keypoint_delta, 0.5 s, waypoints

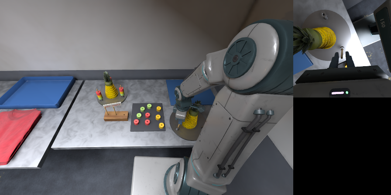R 198 595 353, 13 99 -5, -37 0 -93, 22. Base. Camera 715, 0 75 67, 100 0 0

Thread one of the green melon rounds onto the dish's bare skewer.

R483470515512499520499499477 B500500500
